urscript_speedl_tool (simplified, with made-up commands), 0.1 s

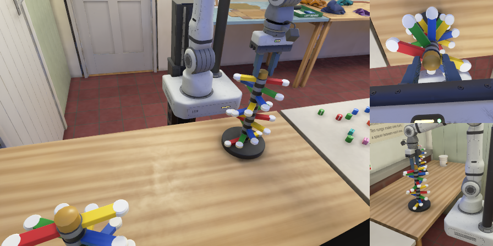R 262 324 670, 0 100 0, -97 0 -24, 39. Base. Camera 1522, 3 63 78, 100 -5 0

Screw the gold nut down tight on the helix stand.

speedl(in_tool([-0.002, -0.003, -0.007, 0.00, 0.00, -0.05]), a=5)
rq_move(190)
set_base([0.000, 0.000, 0.00])
